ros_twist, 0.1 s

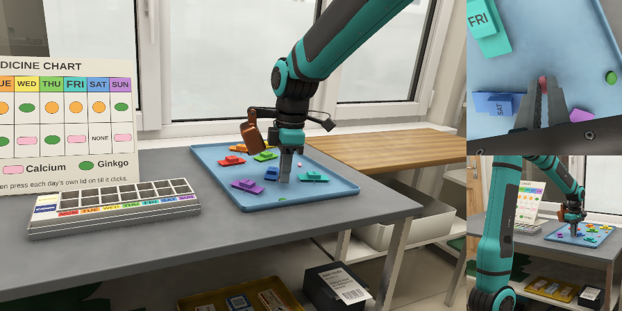R 668 -143 30, 0 0 -100, -89 46 0, 9. Camera 109 324 331, 81 -48 -34, -49 -87 5

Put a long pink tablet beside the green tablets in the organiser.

twist: {linear: {x: 0.011, y: 0.223, z: 0.114}, angular: {x: 0.01, y: 0.01, z: 0.33}}
gripper: {position: 0.008}
